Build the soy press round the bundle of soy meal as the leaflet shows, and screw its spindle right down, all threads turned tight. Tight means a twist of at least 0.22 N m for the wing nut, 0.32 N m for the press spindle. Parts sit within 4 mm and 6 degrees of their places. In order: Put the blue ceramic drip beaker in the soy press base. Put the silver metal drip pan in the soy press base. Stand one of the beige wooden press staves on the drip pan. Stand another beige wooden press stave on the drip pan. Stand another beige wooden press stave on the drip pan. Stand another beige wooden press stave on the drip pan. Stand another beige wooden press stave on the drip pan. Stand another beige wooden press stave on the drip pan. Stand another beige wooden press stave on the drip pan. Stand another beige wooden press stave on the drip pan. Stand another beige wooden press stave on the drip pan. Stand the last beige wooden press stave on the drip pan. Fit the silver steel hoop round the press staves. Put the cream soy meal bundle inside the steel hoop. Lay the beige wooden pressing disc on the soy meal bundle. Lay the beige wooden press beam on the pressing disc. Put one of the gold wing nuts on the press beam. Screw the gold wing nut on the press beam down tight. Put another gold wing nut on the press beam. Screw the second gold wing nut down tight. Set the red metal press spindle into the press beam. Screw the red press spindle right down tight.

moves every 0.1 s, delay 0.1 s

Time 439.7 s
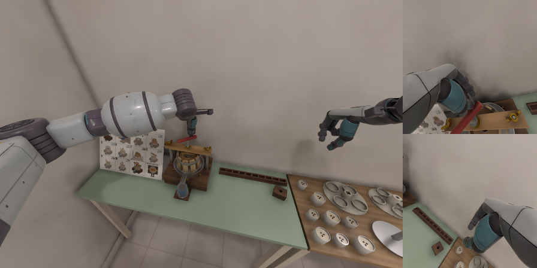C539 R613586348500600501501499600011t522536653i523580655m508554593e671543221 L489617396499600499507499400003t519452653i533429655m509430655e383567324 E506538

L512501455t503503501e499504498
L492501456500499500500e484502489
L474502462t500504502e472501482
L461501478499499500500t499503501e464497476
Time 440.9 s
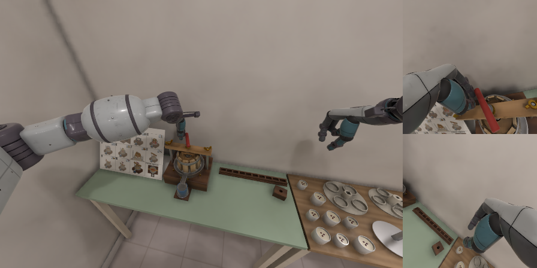C539 R613586348500600501501499600011t522536653i523580655m508554593e671543221 L475618396500600499511499401004t522455653i533431654m509430654e372567316 E506538

L545500498501499500500i501498500e535504522
L540500479501498500500i500499500e526503516
L531501465i500501500e516504508
L513503456t502502501e500506499
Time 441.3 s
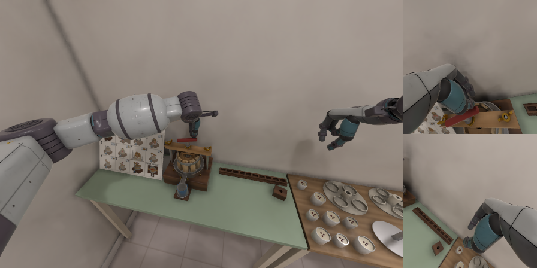C539 R613586348500600501501499600011t522536653i523580655m508554593e671543221 L490618395500600499513499401003t520452652i534429655m509430655e386568325 E506538

L495501455501499500500e486503491
L475503462t500503501
L463500474
L455501492499499500500t499501500m499503499
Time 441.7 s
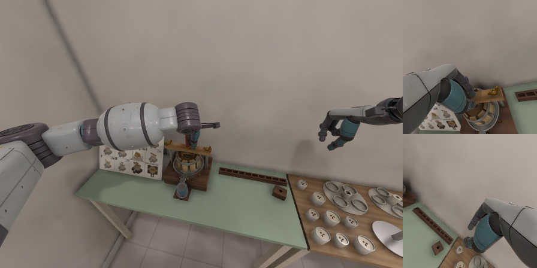C539 R613586347499600501501499600011t522536653i523580655m508554593e670543221 L489619377500600501513501401005t522455653i534430655m510427655e381570322 E506538

L451503510t499500500m499500500e467492475
L461504528498498500500t499499500m500497501e480492485
L476502541499498500500m500497501e495494497
L496502545e511499510
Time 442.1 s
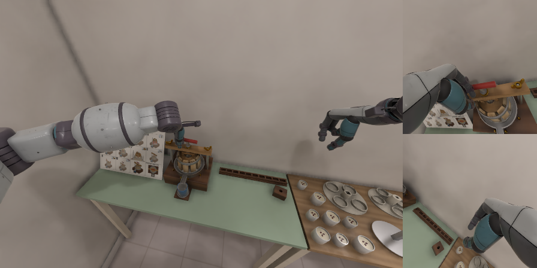C539 R613585348500600501501499600011t522536653i523580655m508554593e671543222 L473619381500600500515500401003t521455654i534431654m509432654e369568314 E506538

L514501543i500496501e524501520
L531501531500499500500e533503525
L539500516i500496501e536504524
L530500504501499500500
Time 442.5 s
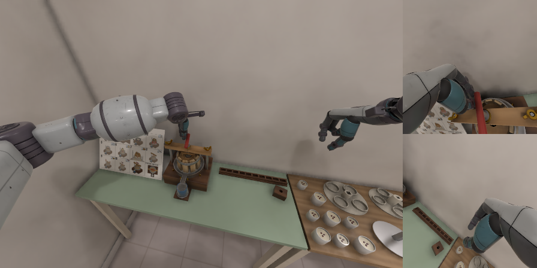C539 R613586347500600501501499600011t522536653i523580655m508554593e671543221 L479620397500600499517499401004t520454653i533429655m509430654e377568319 E506538

L514500500t503500500i501500500
Li500501500
Lt503502500i500502500
hold
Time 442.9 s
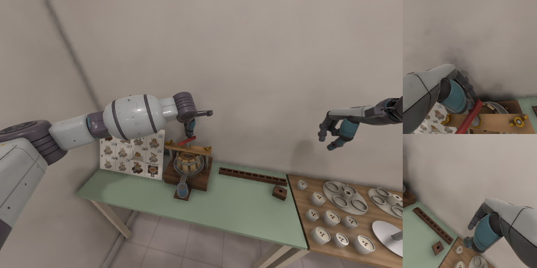C539 R613586348500600501501499600011t522536653i523580655m508554593e671543221 L484620398500600499517499401003t520452653i534429655m509430654e383569324 E506538

L500498499
L499495499t502503501
L498490499t502504501
L496486499t501505501i500498500m500499500
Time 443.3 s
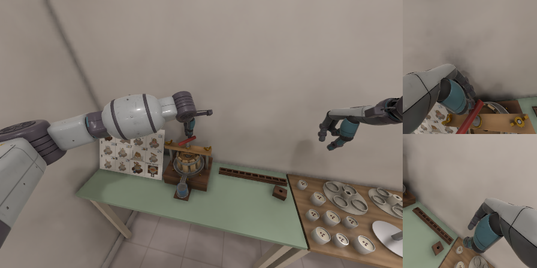C539 R613586348500600501501499600011t522536653i523580655m508554593e671543221 L484618398500600500517500401003t522453653i534430655m509430654e383569323 E506538

L496487495t501509501i500495500m500495500
L496491490t499508500i500492500m500492500
L497495486t499509500i500490500m500490500
L498497484t499510500i500489500m500489500
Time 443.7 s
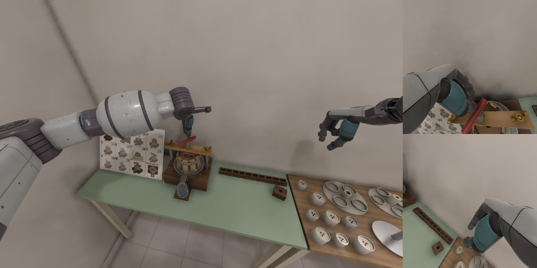C539 R613586348500600501501499600011t522536653i523580655m508554593e671543221 L482614395500600500517500401018t523462653i534424655m509424654e381567323 E506538

L498498484t499509500i500490500m500490500e493497496
L498499485i500493500e493496496
L498499488
L498500490
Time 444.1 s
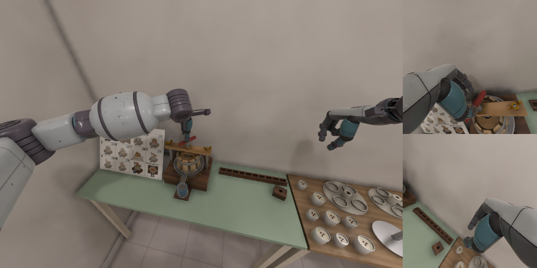C539 R613586348499600501501499600011t522536653i523580655m508554593e671543221 L482613389500600500517500401039t521471653i534413655m509412654e378566321 E506538

L499500494
hold
hold
hold
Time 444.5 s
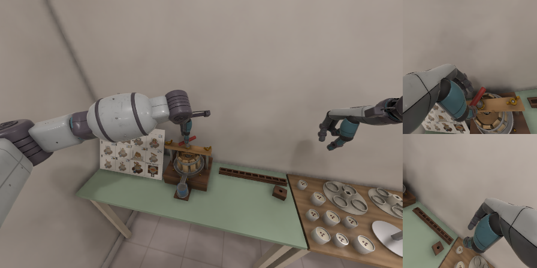C539 R613586348500600501501499600011t522536653i523580655m508554593e671543221 L481613386500600500517500401040t521472653i534412655m509412654e377566320 E506538

hold
L500500500500498500500
L500501500500496500500
L500503500500493500500
L500505500500490500500
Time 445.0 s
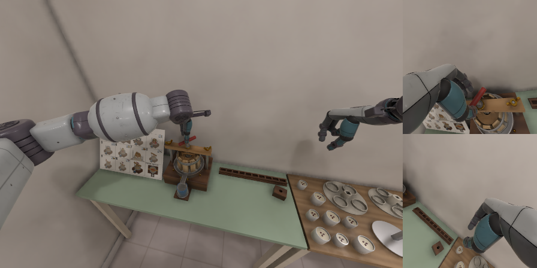C539 R613586348500600501501499600011t522536653i523580655m508554593e671543221 L481613386500600500520500402040t521472653i534412655m509412654e378566321 E506538

L500509500500491500500
L500512500500494501500
L500512500500497501500
L500508500
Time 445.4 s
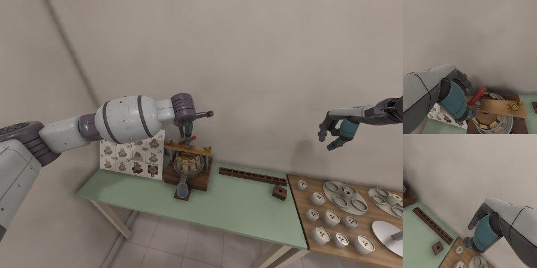C539 R613586348500600501501499600011t522536653i523580655m508554593e671543221 L481616386500600500531500405040t521472653i534412655m509412654e380569322 E506538

L500504500
hold
hold
L500500500500507500500
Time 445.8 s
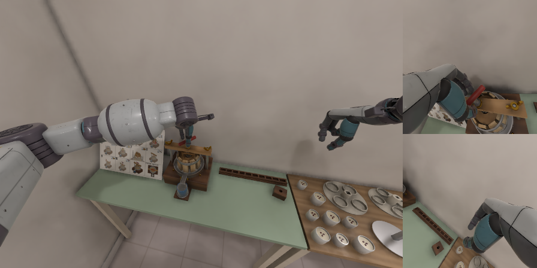C539 R613586348500600501501499600011t522536653i523580655m508554593e671543221 L481619386499600500532500405040t521472653i534412655m509412654e381570322 E506538

L500500501500514500500e487494493
L499500501500517499500
L498500501500518499500
L499500501500518499500
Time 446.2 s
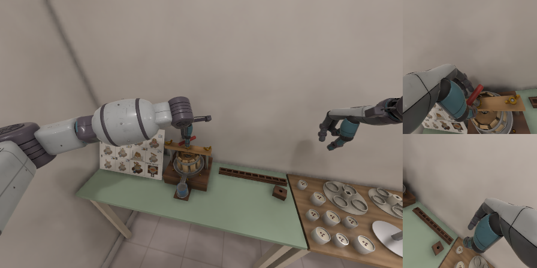C539 R613586348499600501501499600011t522536653i523580655m508554593e671543221 L481619386499600500520500402040t521472653i534412655m509412654e377568320 E506538

L500500501500517500500
L500500501500518500500
L500501501500518499500e486494490
L500501500500517499500
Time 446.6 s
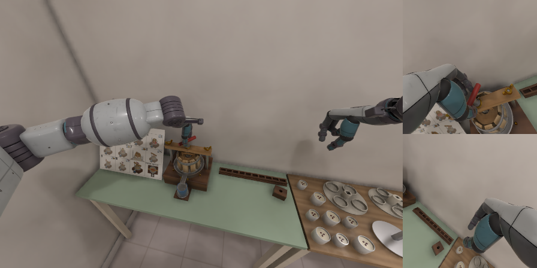C539 R613586348499600501501499600011t522536653i523580655m508554593e671543221 L481619387499600500491500400040t521472653i533412655m509412654e372567316 E506538

L500500500500517499500
L500500501500518499500
L500500501500518499500
L500500501500518499500
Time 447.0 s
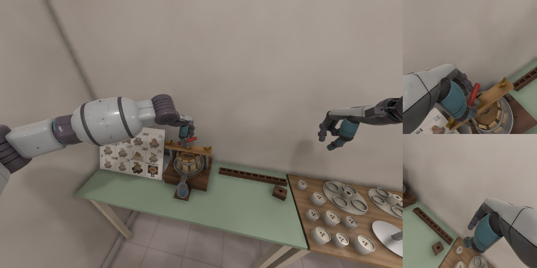C539 R613586348500600501501499600011t522536653i523580655m508554593e671543221 L481619387499600500466500406041t522472653i533411655m509412654e367565313 E506538

L500500501500518499500i501502499
L501500501500517499500
L501500501500517500500
L501500500500518500500t498499499i500502500e498494499
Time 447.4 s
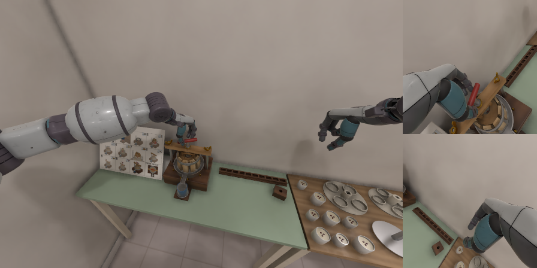C539 R613586348500600501501499600011t522536653i523580655m508554593e671543221 L481619388500600500443500418041t522473654i534411654m509412654e365565311 E506538

L501500500499518499500
L501500500499518499500t497498499
L501501500500517499500i501501500
L501500500500514500500t497495500i501502500m500502500
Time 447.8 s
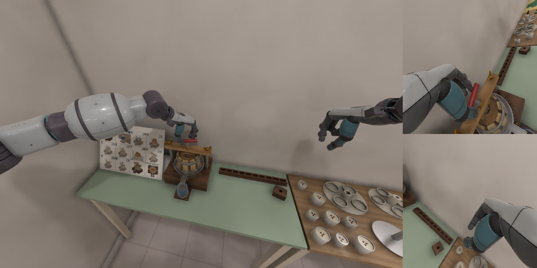C539 R613586348500600501501499600011t522536653i523580655m508554593e671543221 L482619388500600500424500435042t524474653i533411655m509412654e365563311 E506538

L501500499500510500500t497492499i501503499m500503499
L501500499500507500500t496491499
L501501499499507500500t495493498
L502501499499507500500t495494499
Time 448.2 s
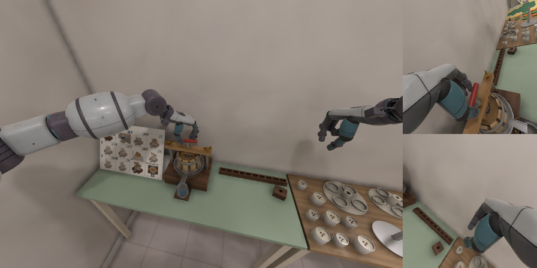C539 R613586348500600501501499600011t522536653i523580655m508554593e671543221 L482619388500600500415501447041t526473653i533410654m509414654e365564311 E506538

L501500500501498500500t494495499i501504500
hold
hold
L500500500
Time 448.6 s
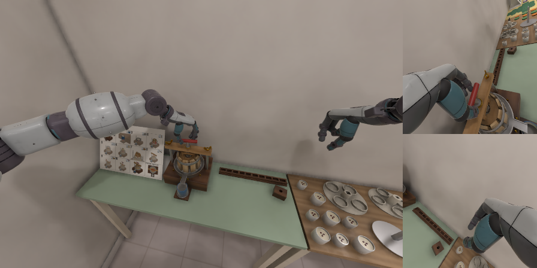C539 R613586348500600501501499600011t522536653i523580655m508554593e671543221 L482619388500600501416501446040t524473653i533410655m509415653e365564311 E506538

hold
L500500500500504500500t496496499i501502499m500499500
L501500500500511500500i501502500m500499501
L501500501500517500500t495497500
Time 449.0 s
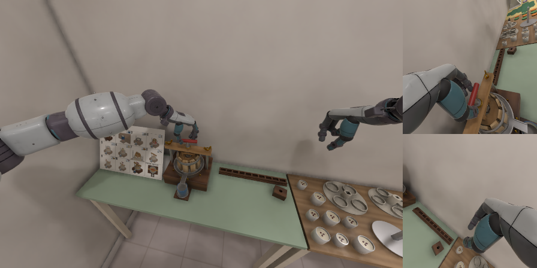C539 R613586348500600501501499600011t522536653i523580655m508554593e671543221 L482619388500600501415501447041t525473653i533410655m509415653e365564311 E506538

L502500500499519500500t494496499
L500500500500495500500t493495499
hold
L499500499
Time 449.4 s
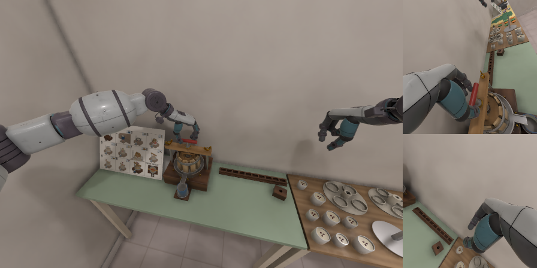C539 R613586348500600501501499600011t522536653i523580655m508554593e671543221 L482619388500600500410500457042t526474654i533410655m509414654e366565312 E506538

hold
hold
L500500501500508500500t497497499
L501500501500515500500t497498500m500499500
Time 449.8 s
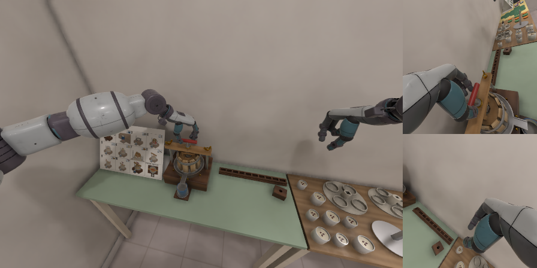C539 R613586348500600501501499600011t522536653i523580655m508554593e671543221 L482619388501600501412501452041t523473653i534410655m509414654e366564311 E506538

L501500501500518500500t496499500i500502500
L501501500500518500500
L500500500500497500500t492497499
Lt491496499
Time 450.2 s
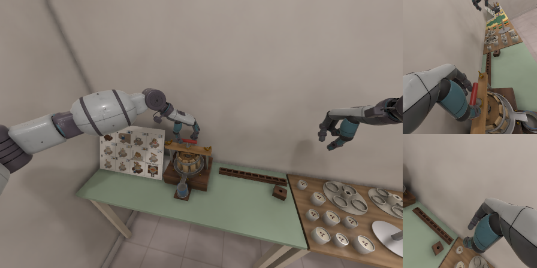C539 R613586348500600501501499600011t522536653i523580655m508554593e671543221 L482619389501600501405501469044t529475654i532408655m509413654e368566313 E506538

hold
hold
hold
L500500500500494500500t496497500
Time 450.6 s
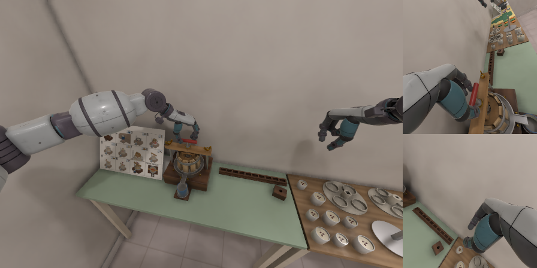C539 R613586348500600501501499600011t522536653i523580655m508554593e671543221 L482619389501600501407501463043t527474654i533409655m509413654e367565312 E506538

L499500500500486500500t499499500i500501500
L499500499500483500500t501500500i500499500
L499499499500483500500t501501500i499498500m500499500
L500491500500489500500t499503500i500497500m500496500
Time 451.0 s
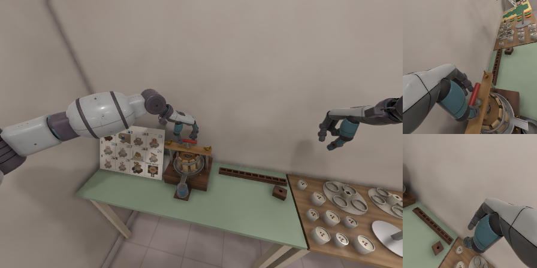C539 R613586348500600501501499600011t522536653i523580655m508554593e671543221 L481619389500600501415501448042t526474654i533410655m509413654e365565311 E506538

L498482501t497504500i500497500m500494500e497490500
L491472500501498500500t496502499e493485496
L479467500500497500500t496500499i501501499m500499500e487484490
L460469501500493500500t497503500i501498499m500497500e478484480
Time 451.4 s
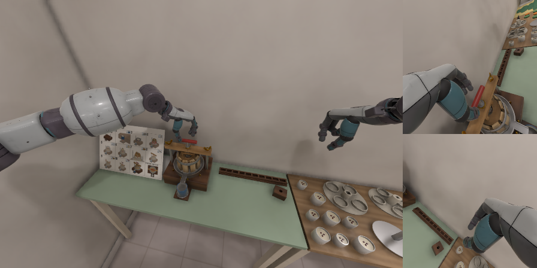C539 R613586347499600501501499600011t522536653i523580655m508554593e671543221 L480612388500600501421501439050t525477654i533406655m509407654e363561310 E506538

L443477502499490500500t498506500i500494499m500494500e472487471
L435484502499489500500t499510500i500491500m500490500e469489465
L433488503499489500500i500492500e471490464
L435498502498489500500e474494464
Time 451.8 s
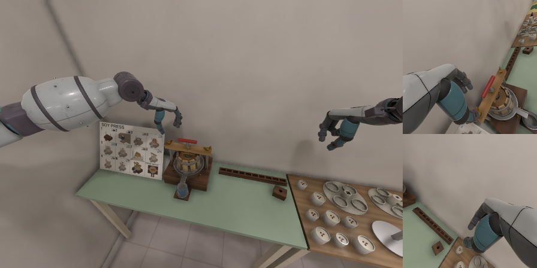C539 R613586348499600501501499600011t522536653i523580655m508554593e671543221 L459601390500600501429501429061t522482653i533401654m509401654e352555299 E506538

L440503502499489500500i500498500e478495467
L458510502499492501500
L477517501499496501500
L492511501
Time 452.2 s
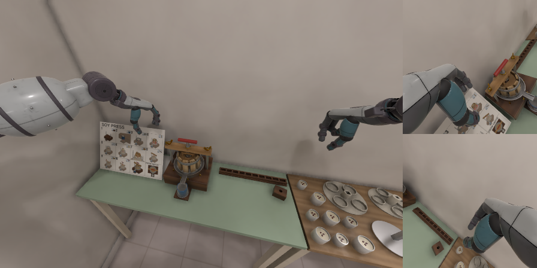C539 R613586348499600501501499600011t522536653i523580655m508554593e671543222 L435602390500600499440500420070t521487653i534397654m509397654e343553285 E506538

hold
hold
hold
L500500500
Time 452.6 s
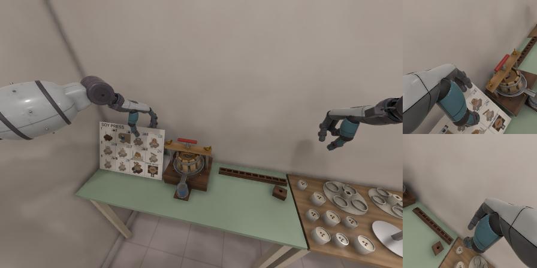C539 R613586348500600501501499600011t522536653i523580655m508554593e671543221 L432605390500600499441499419070t521487653i534397654m509397654e342554284 E506538

hold
hold
hold
hold
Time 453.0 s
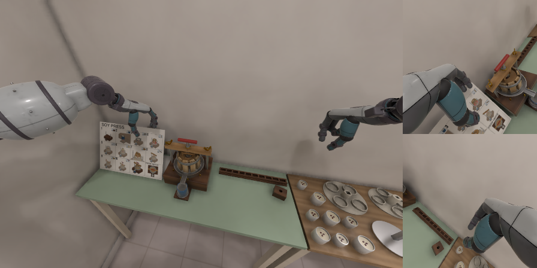C539 R613586348500600501501499600011t522536653i523580655m508554593e671543221 L432605390500600499441499419070t521487653i534397654m509397654e342554284 E506538

hold
hold
hold
hold
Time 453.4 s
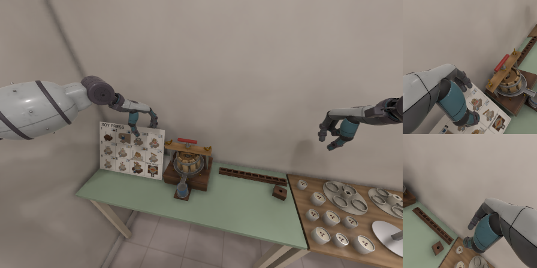C539 R613586348500600501501499600011t522536653i523580655m508554593e671543221 L432605390500600499441499419070t521487653i534397654m509397654e342554284 E506538

done
